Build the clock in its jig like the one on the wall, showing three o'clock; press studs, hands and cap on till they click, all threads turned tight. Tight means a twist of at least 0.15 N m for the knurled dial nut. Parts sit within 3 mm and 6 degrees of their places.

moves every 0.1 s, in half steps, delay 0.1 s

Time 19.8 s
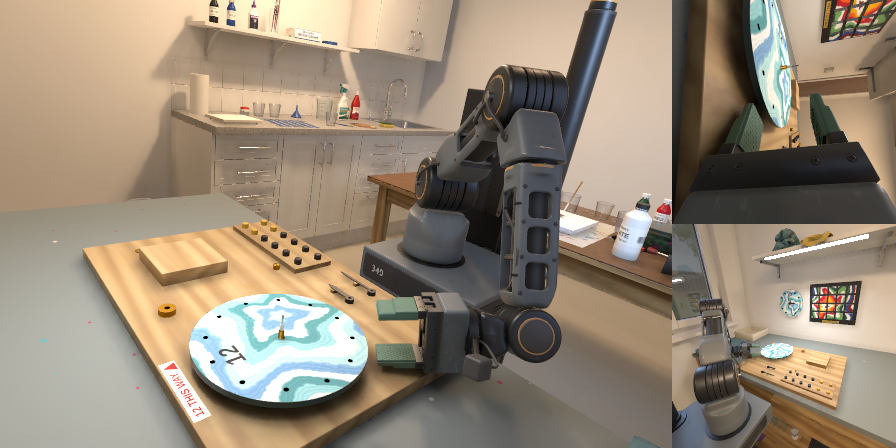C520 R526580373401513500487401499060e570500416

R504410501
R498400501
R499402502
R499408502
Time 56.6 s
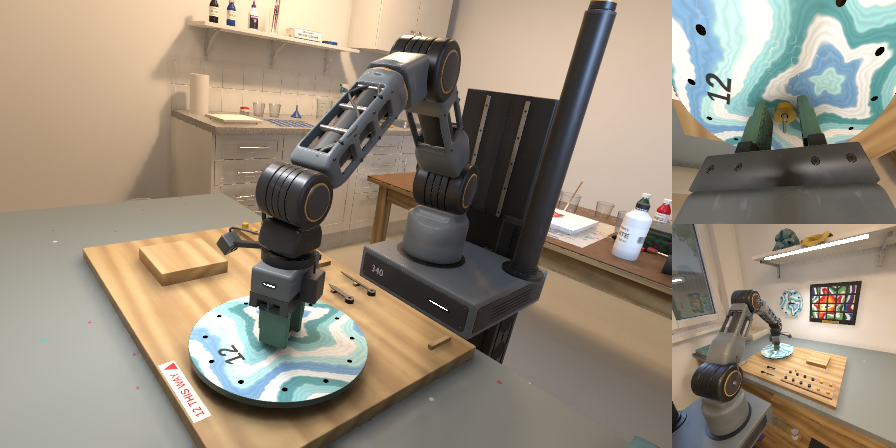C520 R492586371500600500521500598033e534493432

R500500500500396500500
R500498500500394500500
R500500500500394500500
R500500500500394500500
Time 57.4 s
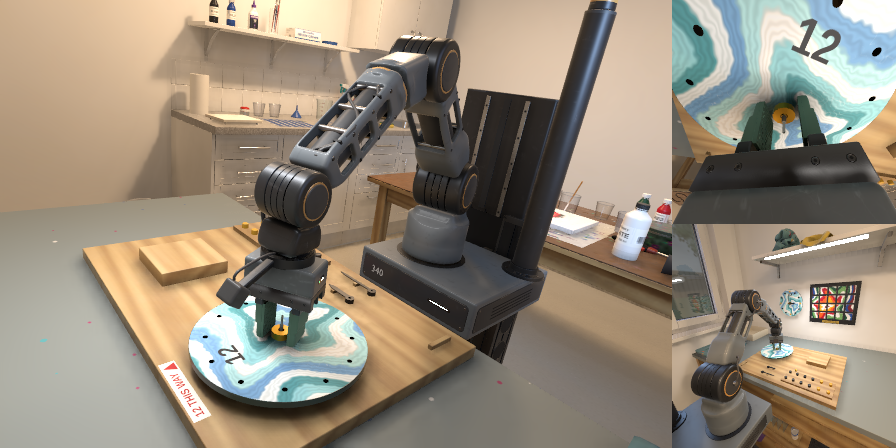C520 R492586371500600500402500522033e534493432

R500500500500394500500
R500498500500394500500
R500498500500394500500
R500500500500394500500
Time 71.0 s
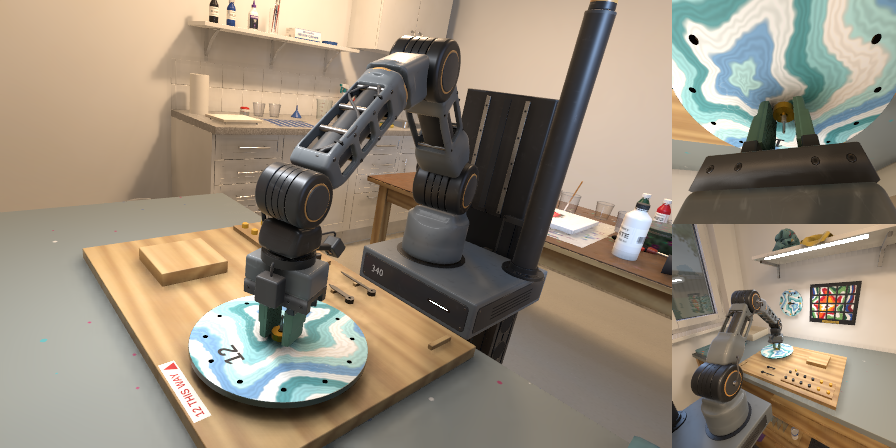C520 R492586371500600500591500458025e534493432

hold
R500500500500476500500
R500500500500434500500
R500500500500406500500
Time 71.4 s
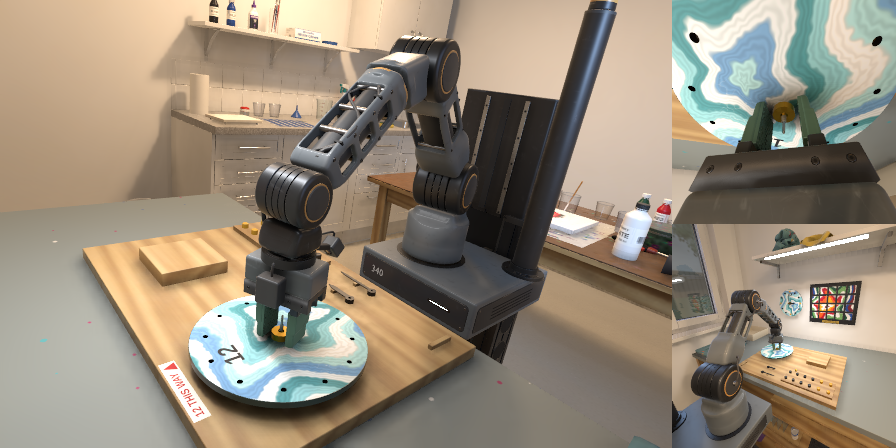C520 R492586371500600500593500464033e534493432

R500500500500396500500
R500500500500396500500
R500500500500396500500
R500500500500394500500
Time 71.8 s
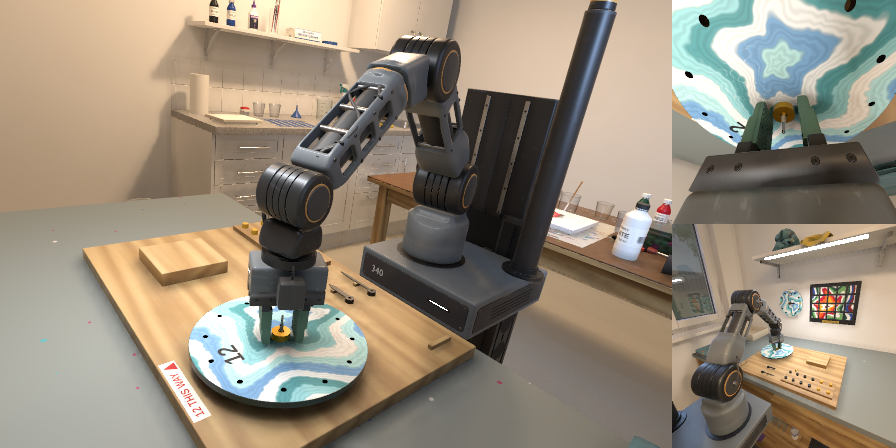C520 R492586371499600500593500536033e534493432

R500500500500394500500
R500500500501394498500
R499500502501394498500
R498500501500394500500
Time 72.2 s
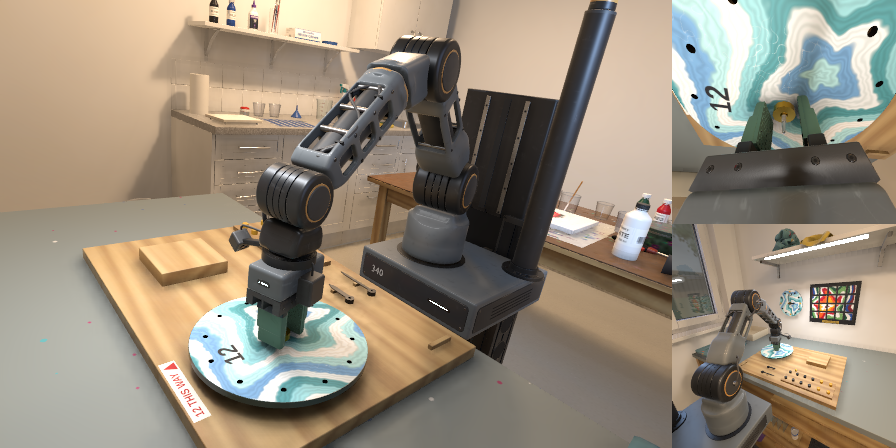C520 R492586371500600500540500592033e534493432

R498498499500396500500
R500500500500394500500
R500500500500396500500
R500500500500396500500
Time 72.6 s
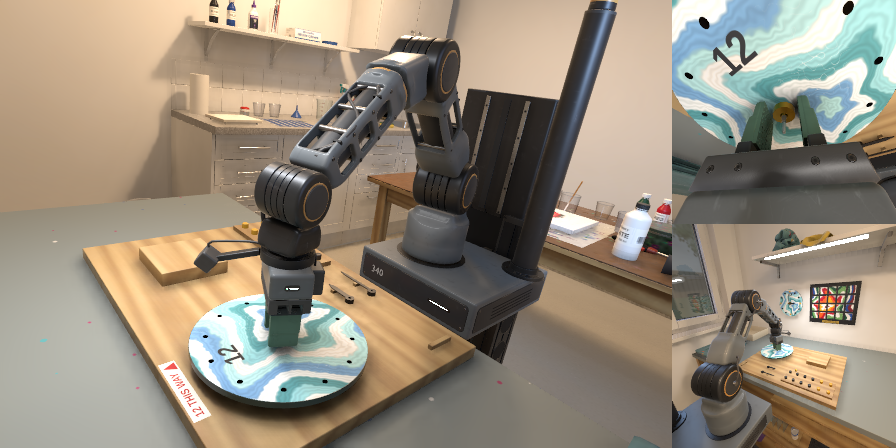C520 R492586371500600500463500593033e534493432

R500500500500396500500
R500500500500394500500
R500500500500394500500
R500500500500394500500
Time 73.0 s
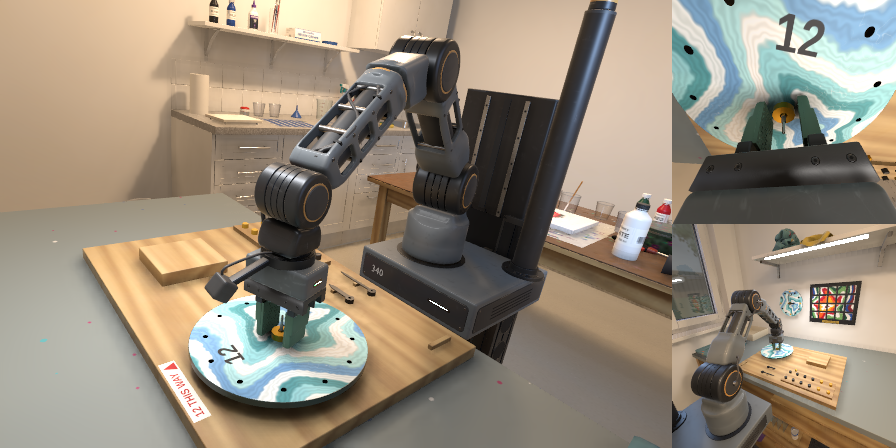C520 R492586371500600500408500540033e534493432

R500500500500394500500
R500500500500396500500
R500500500500394500500
R500500500500394500500
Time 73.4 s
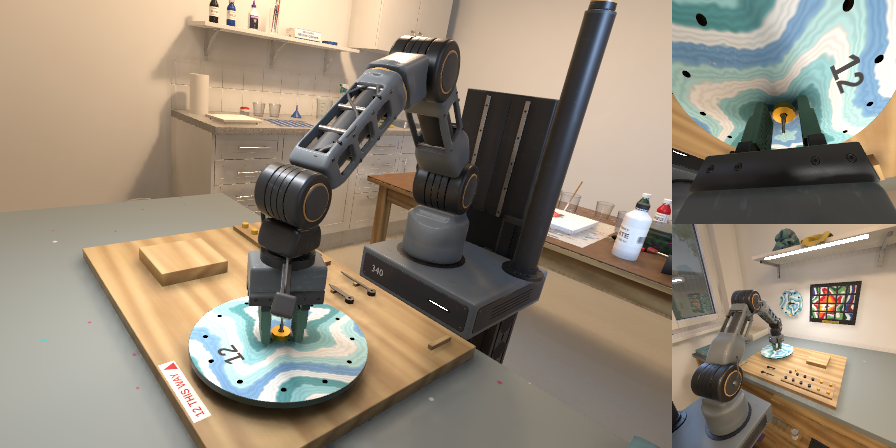C520 R492586371500600500407500463033e534493432

R500500500500396500500
R500500500500420500500
R500500500500460500500
R500498500500488500500
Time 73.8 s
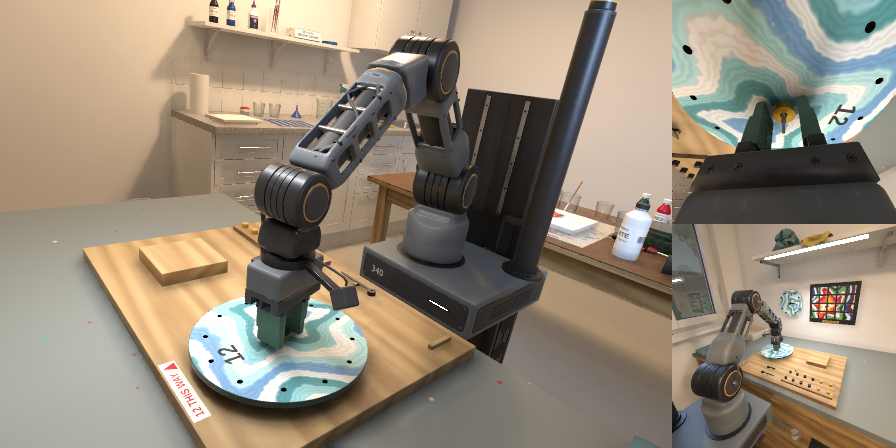C520 R492586371500600500454500411033e534493432

hold
hold
R500500500500502500467
hold
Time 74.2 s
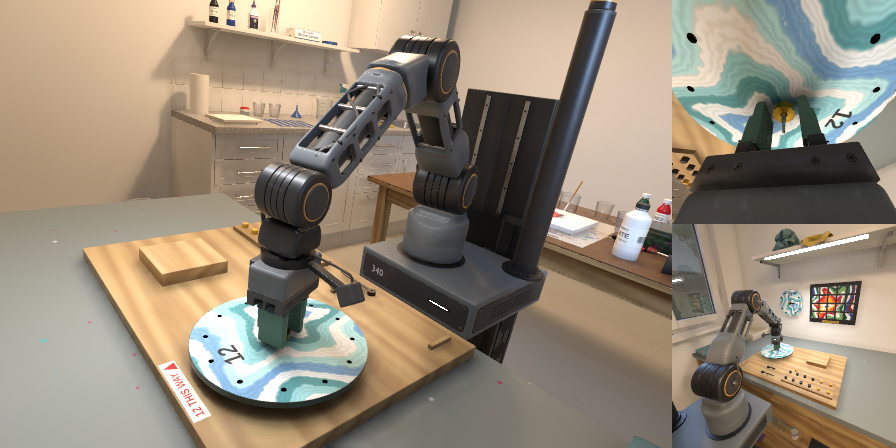C520 R492586371500600500459500409033e534493432

R500500500500500500500
hold
hold
hold
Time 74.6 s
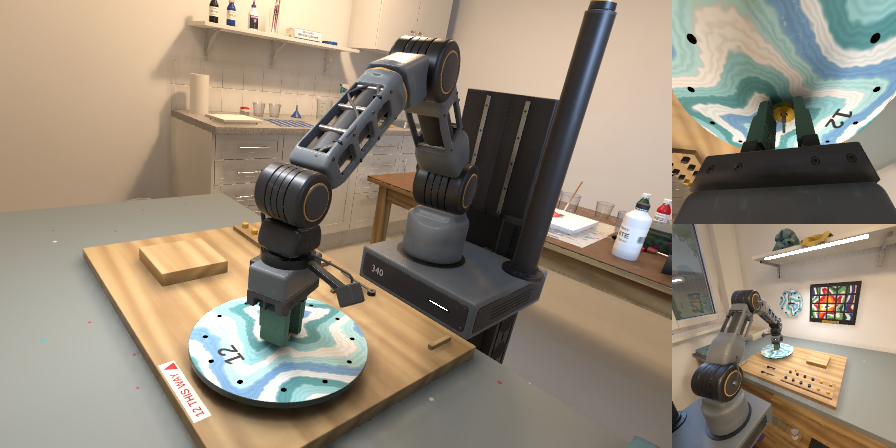C520 R492586371500600500458500409025e534493432

R500500500500522500500
R500500500500564500500
R500500500500594500500
R500500500500602500500
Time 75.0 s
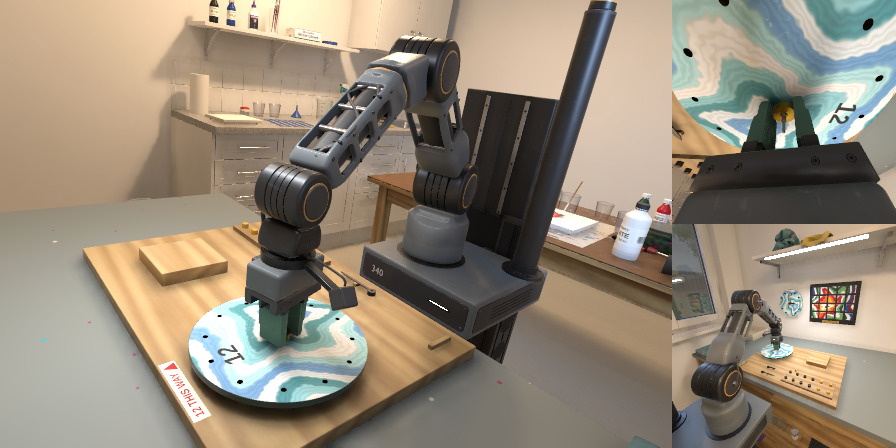C520 R492586371500600500440500420024e534493432

R500500500500604500500
R500500500500604500500
R500500500500604500500
R500502500500602500500
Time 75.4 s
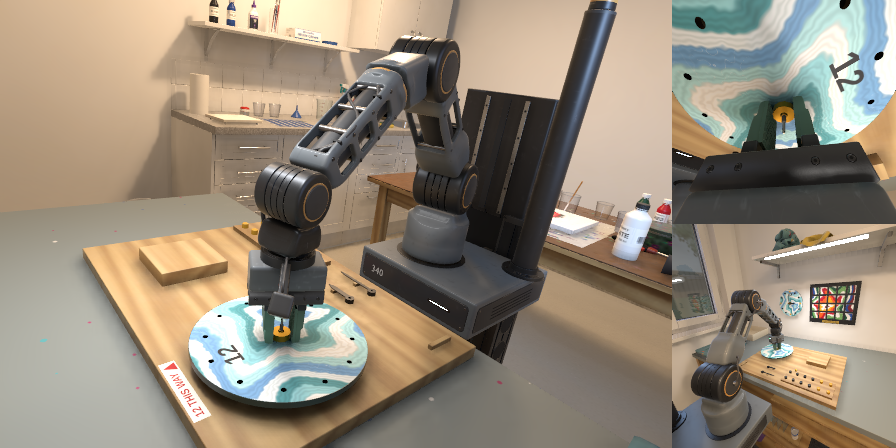C520 R492586371500600500401500485024e534493432

R500502500500604500500
R500502500500604500500
R500502500500604500500
R500502500500604500500
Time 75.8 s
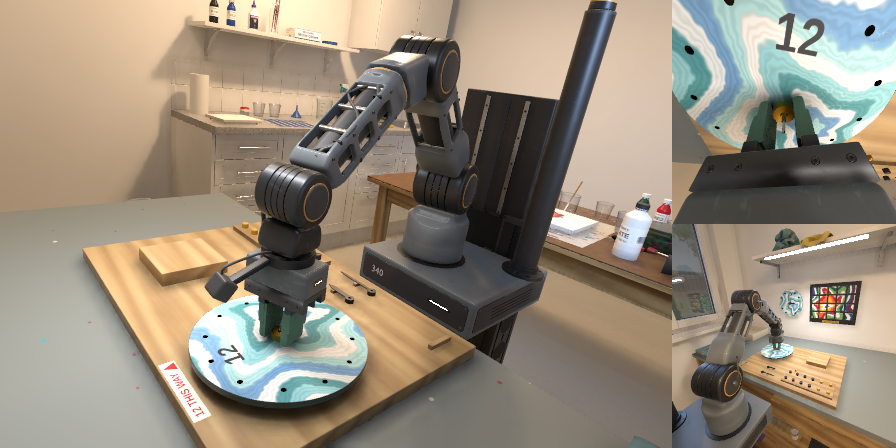C520 R492586371500600500418500558024e534493432

R500502500500604500500
R500502500500604500500
R500502500500604500500
R500502500500604500500
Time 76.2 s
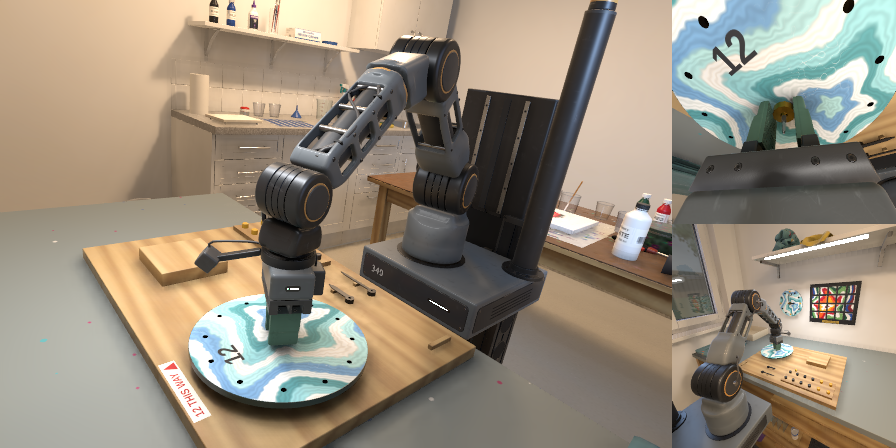C520 R492586371500600500482500598024e534493432

R500502500500604500500
R500502500500602500500
R500502500500602500500
R500502500500604500500
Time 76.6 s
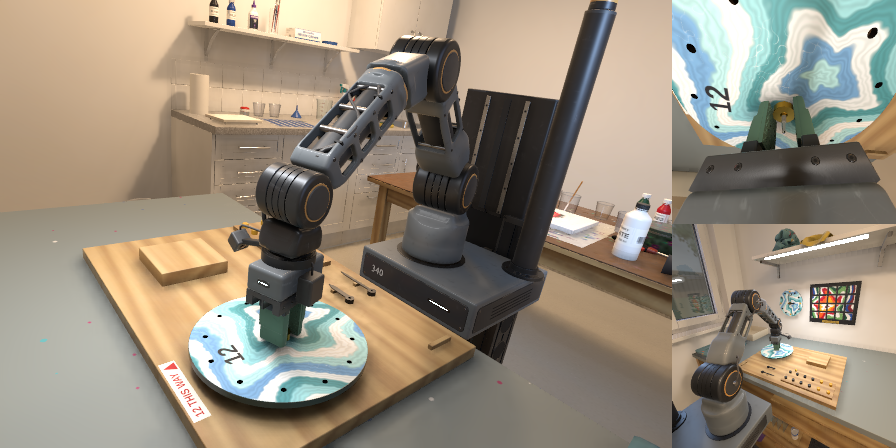C520 R492586371500600500556500583024e534493432

R500502500500580500500
R500502500500540500500
hold
hold
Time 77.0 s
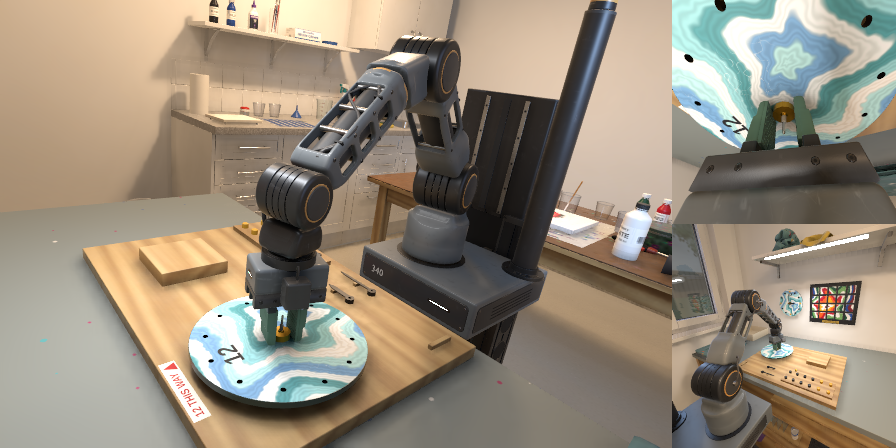C520 R492586371500600500591500542025e534493432

R500500500500502500510
R500500500500502500508
hold
hold
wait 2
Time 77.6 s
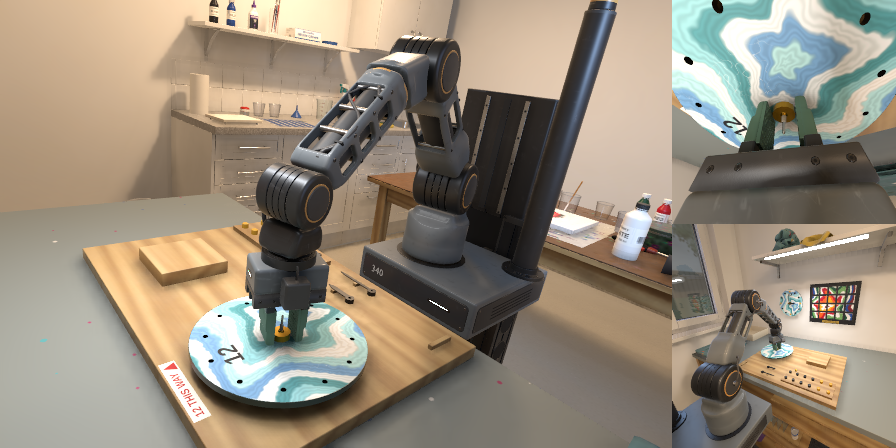C520 R492586371500600500591500541033e534493432

hold
hold
R496478515500496500500
R489460534500490500493
R480464567500478500500
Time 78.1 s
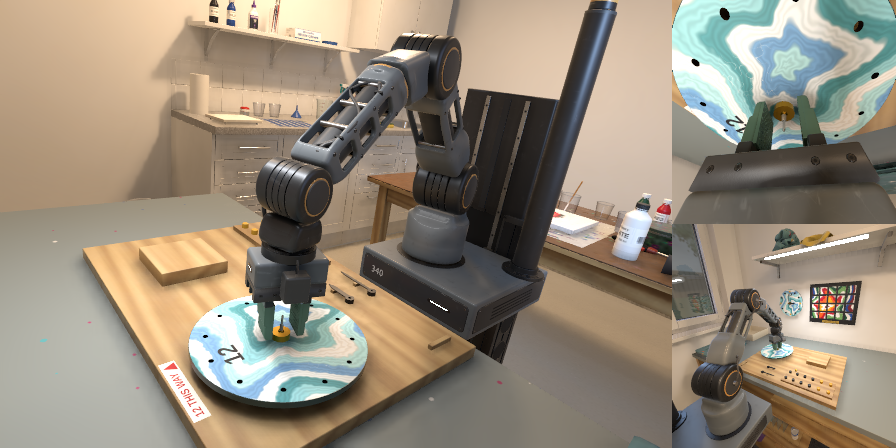C520 R491583373499600500591501543033e535492433

R474482592500470500500
R470492606500466500500
R472496606502466499500
R470500606502466501500
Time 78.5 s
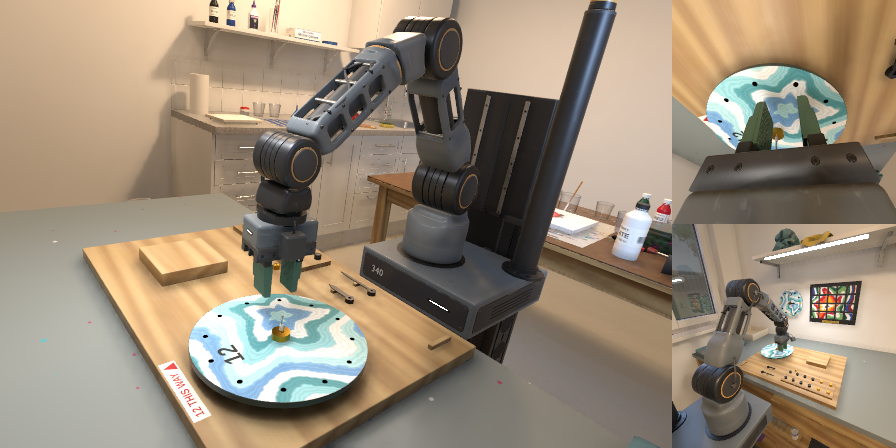C520 R486579393500600499579501561033e536484444

R470502606500466500500
R470500606500466500500
R469500608502466501500
R469500608502466501500
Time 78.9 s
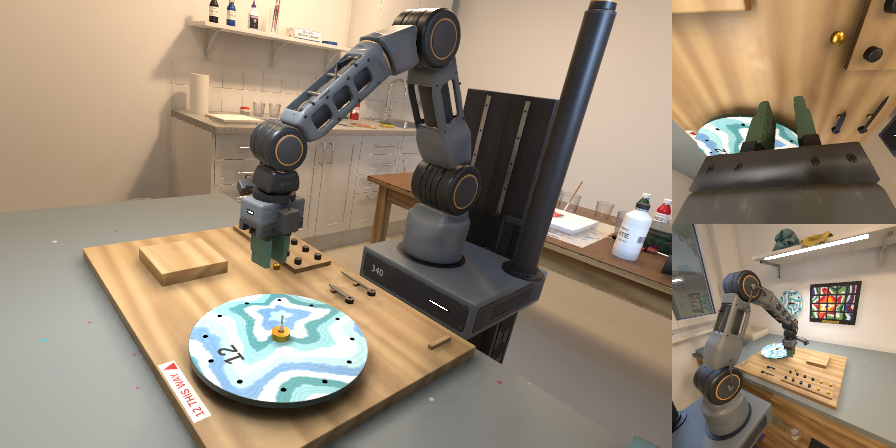C520 R479579416500600499561501579026e536480455

R470500606502466501500
R468500605502466501500
R468500605502466501500
R470502606500466500500
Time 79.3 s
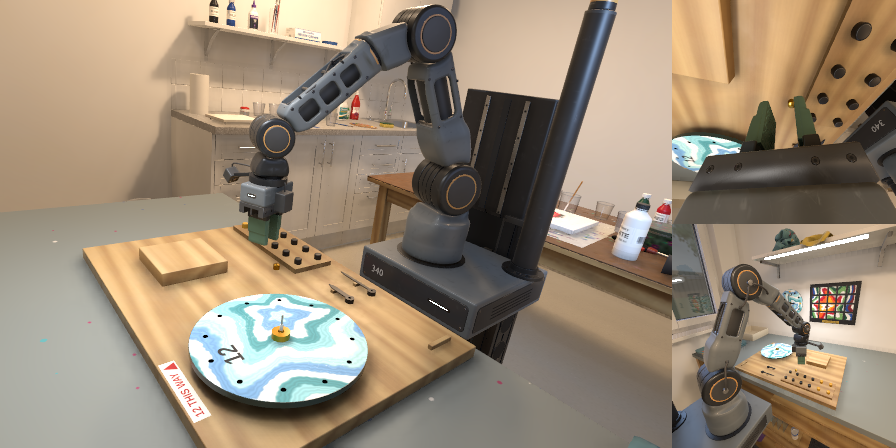C520 R473579440500600500539501592026e536477464

R470502606500466500500
R469504603502466501500
R471510594502470501500
R480516569502478501500
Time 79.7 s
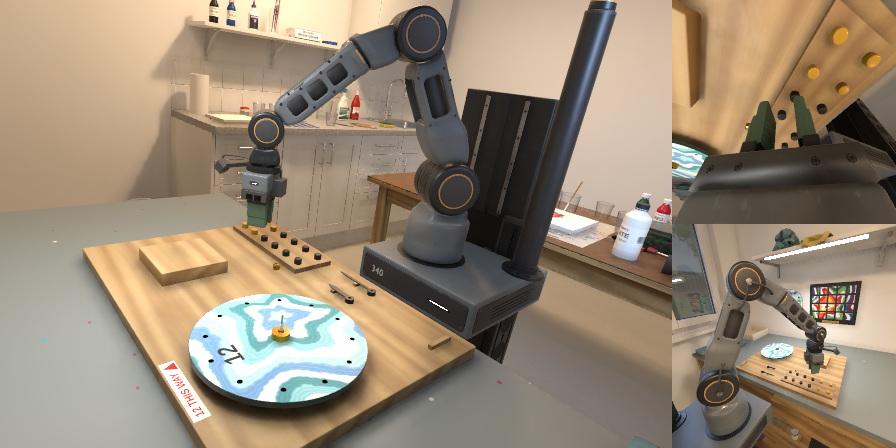C520 R467580462500600499515501599026e534477472

R486520544502486501500
R492518521502492501500
R496516507
hold
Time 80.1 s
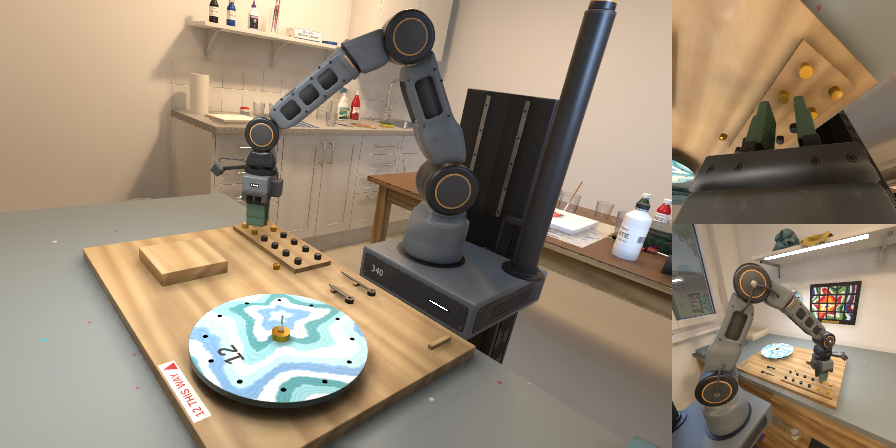C520 R464584471500600500505500600026e530479475

hold
hold
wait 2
R496512499
R492524500501502498500
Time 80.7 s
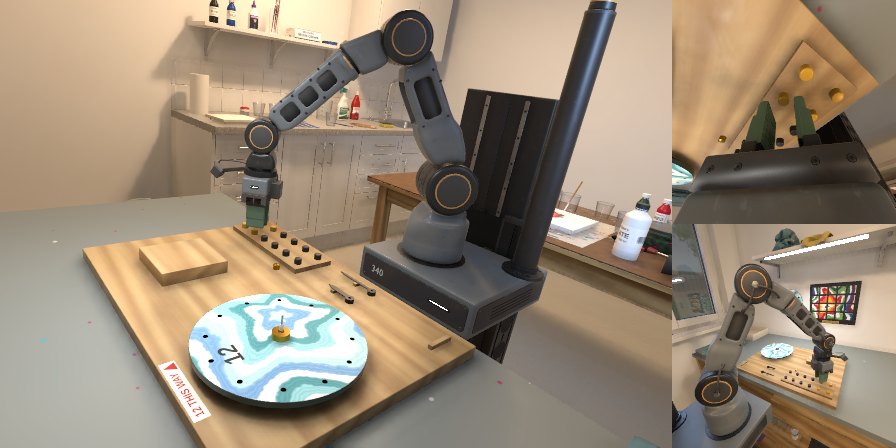C520 R464585471499600500505500600026e530479475

R492526500
R496520499
R500510500
hold
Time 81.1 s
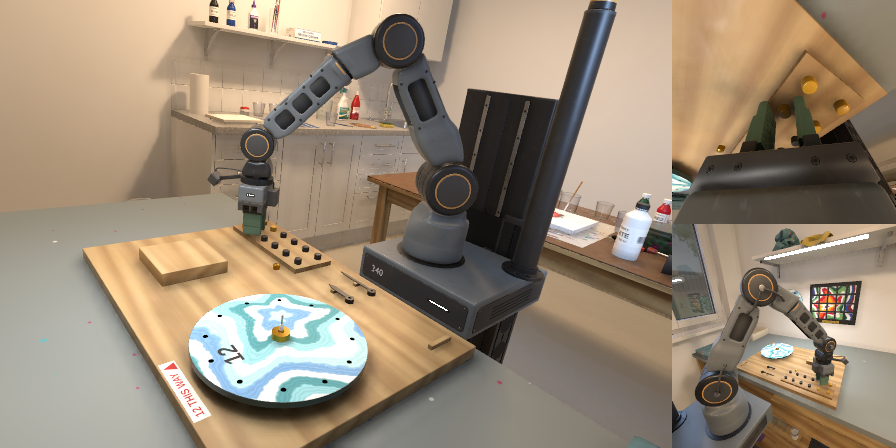C520 R463589471500600500506500600026e526482474

hold
R500500500500500500474
hold
hold
hold
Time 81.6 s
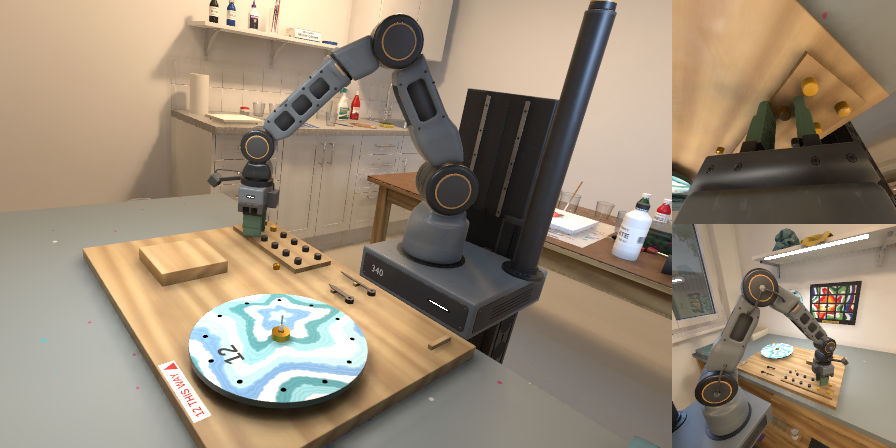C520 R463590471500600500506500600025e526482474

hold
hold
hold
hold
R502472494500498500500
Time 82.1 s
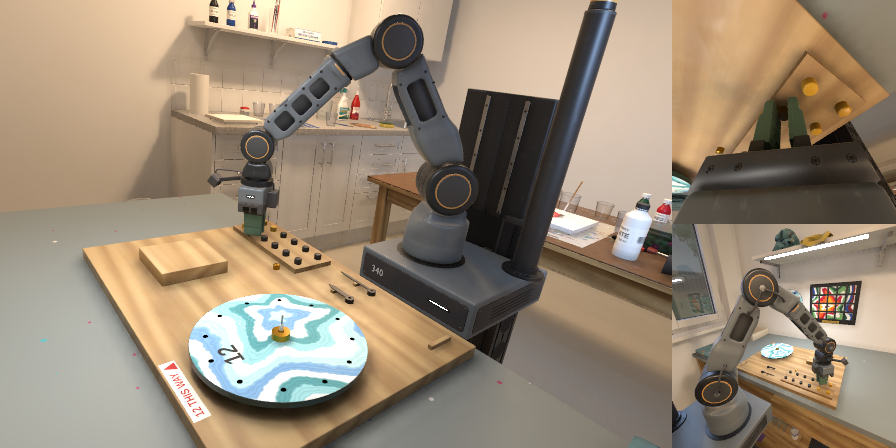C520 R463590471500600500506500600013e526482474

R502444484500496500500
R506440452500492500500
R508452422500486500500
R509470403500482500500
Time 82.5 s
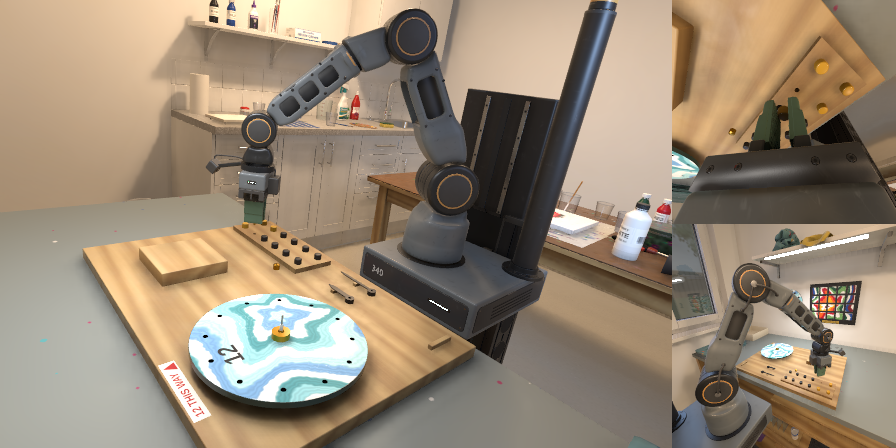C520 R464580463500600500501500600014e531479473

R508486399498480499500
R509496395498478499500
R510500393498478499500
R509500395500480500500
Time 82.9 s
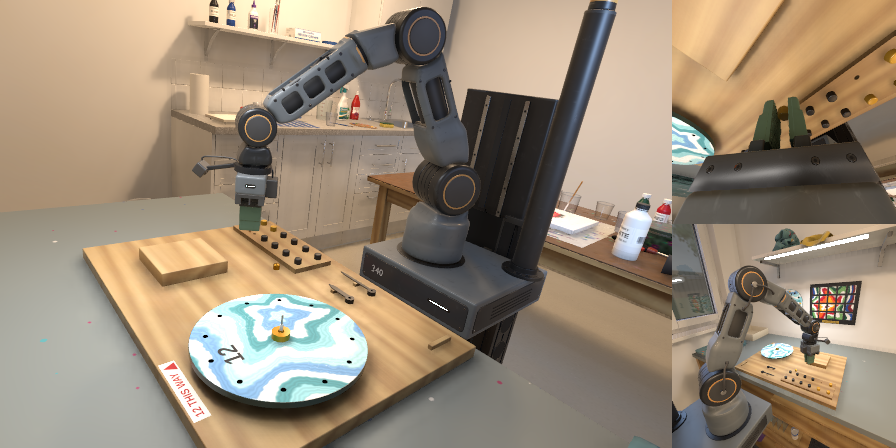C520 R466577441500600500486500599014e533479466

R509500395500480500500
R509500395498480499500
R509500395498480499500
R509500395498480499500
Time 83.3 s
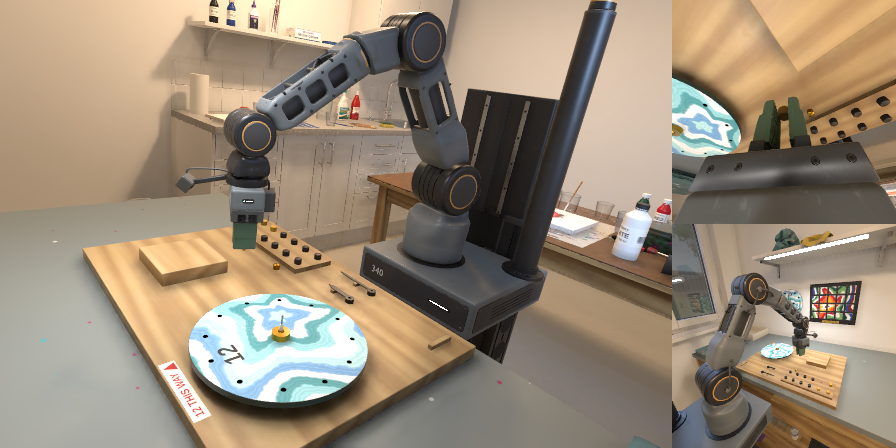C520 R468577418500600500471500596014e531482457

R509500395500480500500
R509500395500478500500
R509500397498480499500
R509500397498480499500
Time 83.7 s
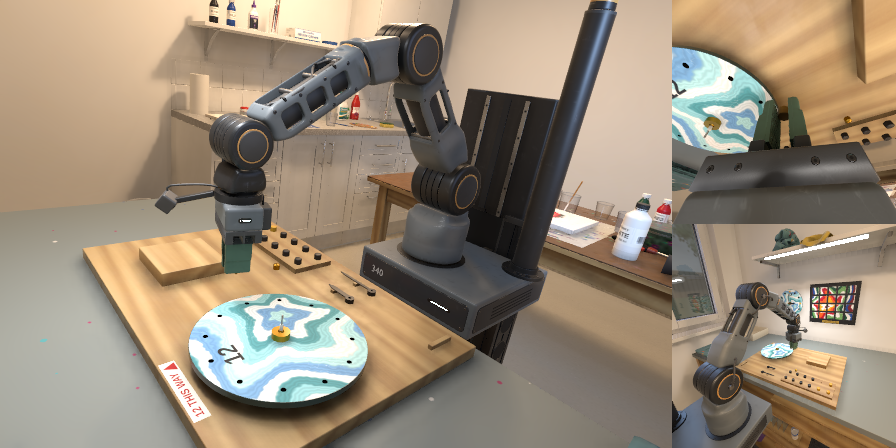C520 R470577395501600501456500590014e528488446

R509500395500480500500
R509502395500480500500
R509502395498480499500
R510506401498480501500
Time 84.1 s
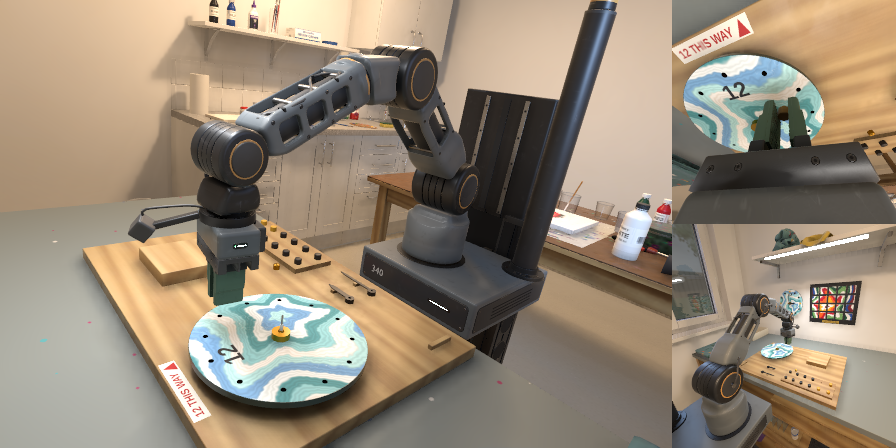C520 R472577373501600501444500583014e526497434

R509510411498482501500
R505516435500488500500
R502518459500492500500
R501518482
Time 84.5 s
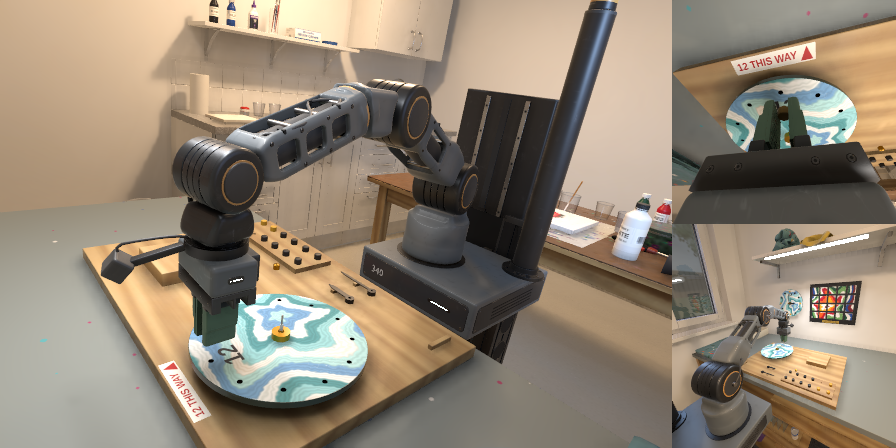C520 R473580356500600501435500576014e524511423

R499514496
hold
hold
hold
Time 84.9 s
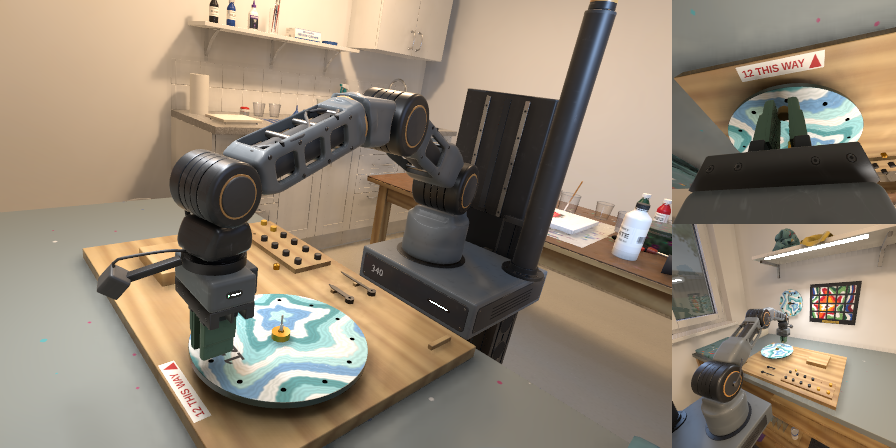C520 R473582354500600500434500575014e523514421

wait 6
R498510501
R497520503
R497522503
R499516502
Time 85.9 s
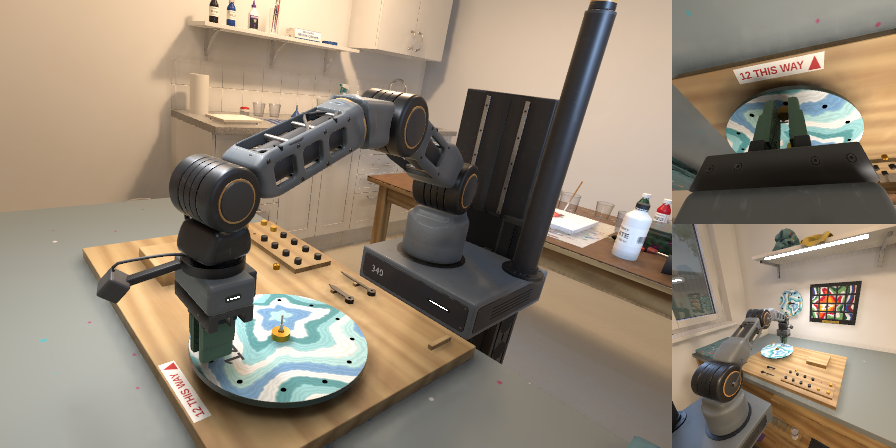C520 R473584355500600500434500575014e523515421

R501510502
R503506505
R503508503
R503514503
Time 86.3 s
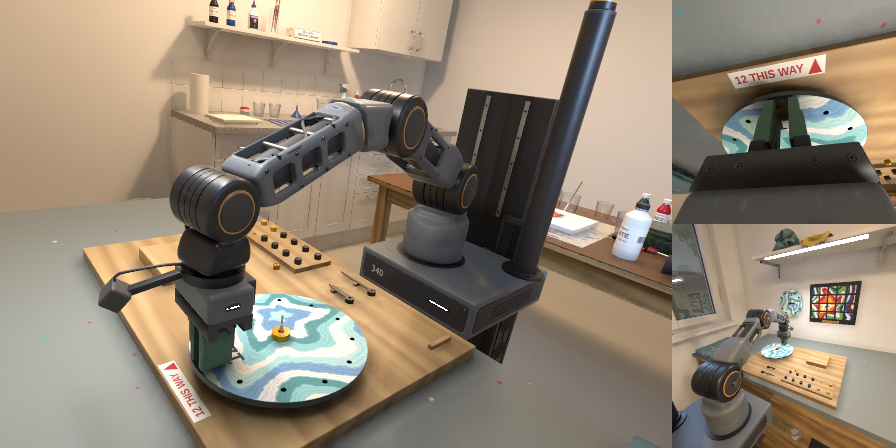C520 R473587355500600500434500575014e523515421

R503516503
R503520503
hold
hold
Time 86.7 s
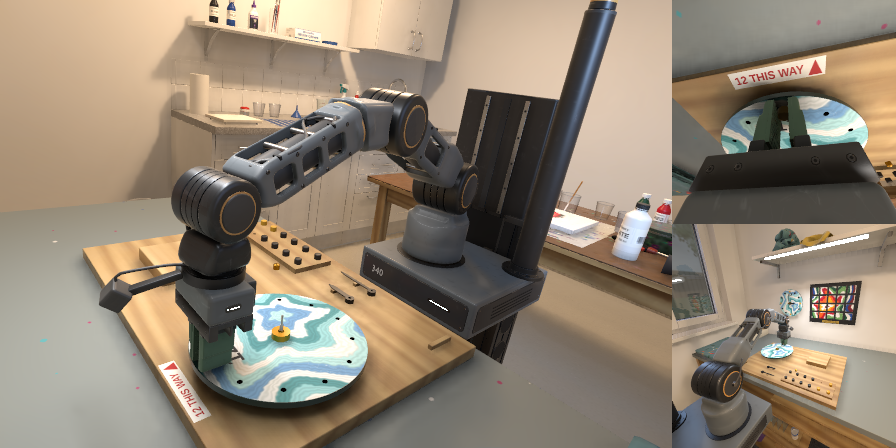C520 R473587355499600499434500575014e523515421

R501510502
R500502500
R500496500
R500492500
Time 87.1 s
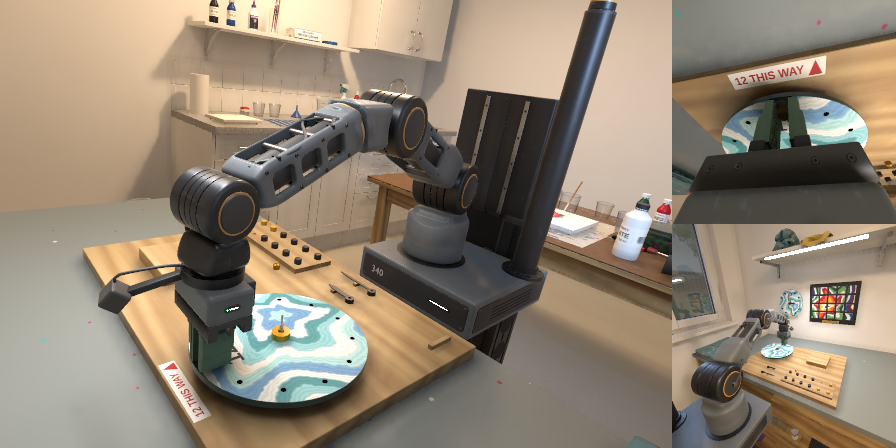C520 R473587355500600500434500575014e523515421

R500490500
hold
hold
hold
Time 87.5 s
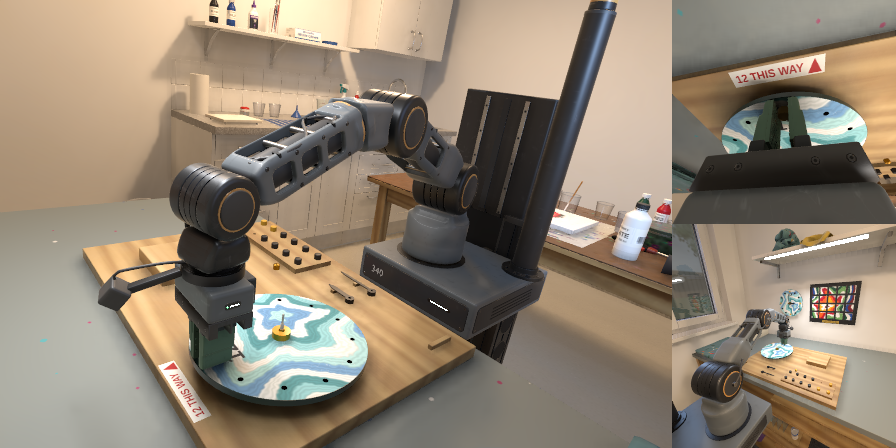C520 R473586355500600500434500575014e523515421

hold
R498502499
R498506499500500500512
hold
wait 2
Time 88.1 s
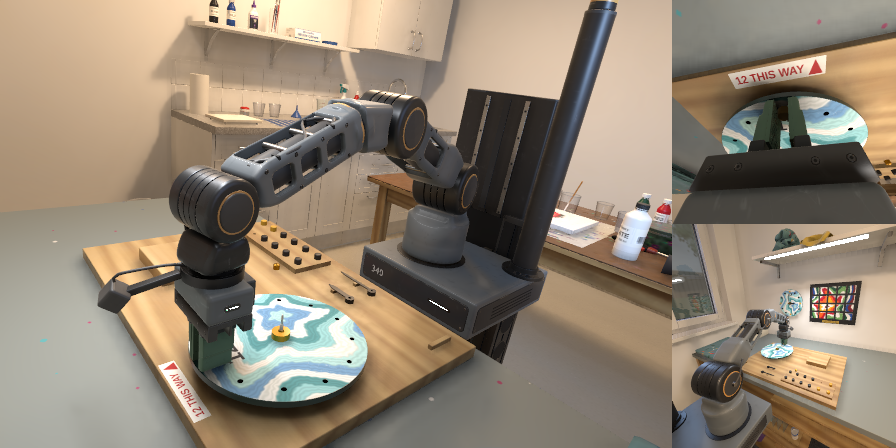C520 R473587355500600500434500575014e523515421

hold
hold
hold
hold
R503478513
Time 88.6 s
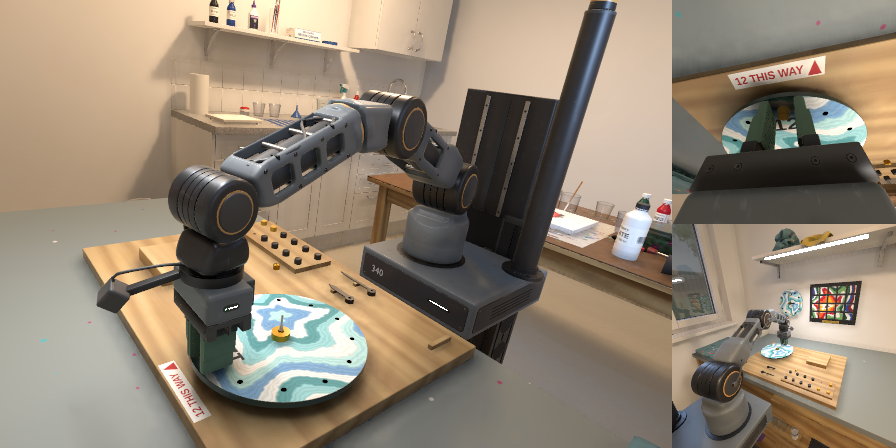C520 R472587355500600500434500575026e522515421

R506458531
R515460562
R522480589
R522492603
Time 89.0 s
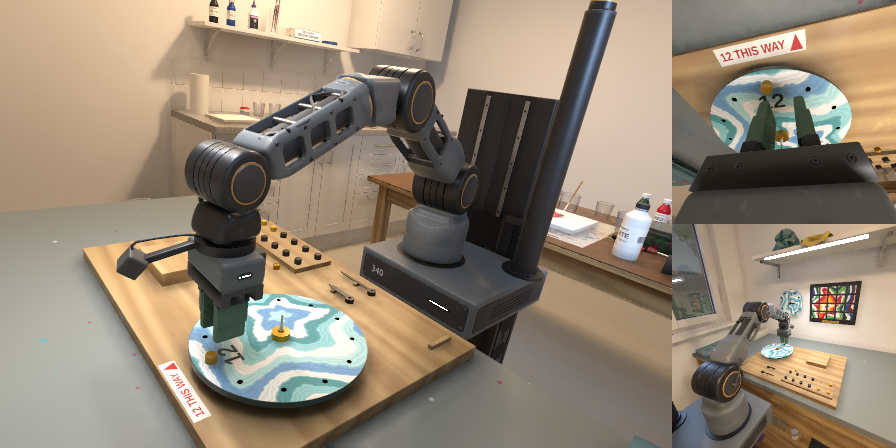C520 R475580364500600500434500575026e525506426

R523496608
R524500606
R524500606
R522500605
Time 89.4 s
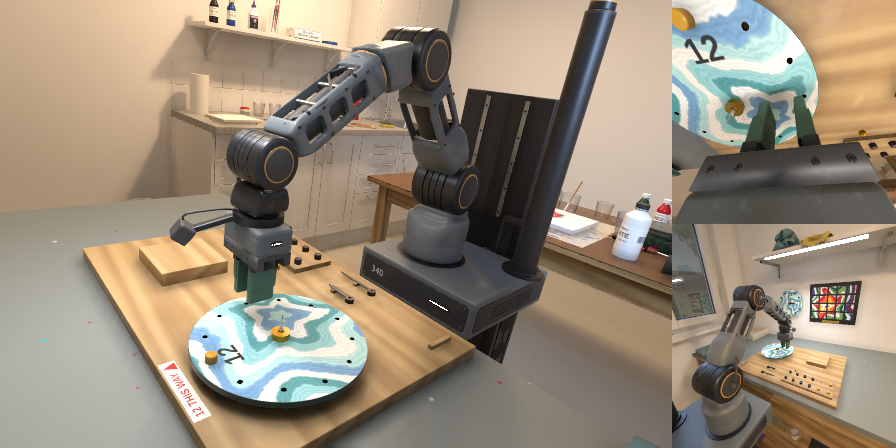C520 R480579387500600500434500575026e531489440

R522502605
R524502606
R524500606
R522500603
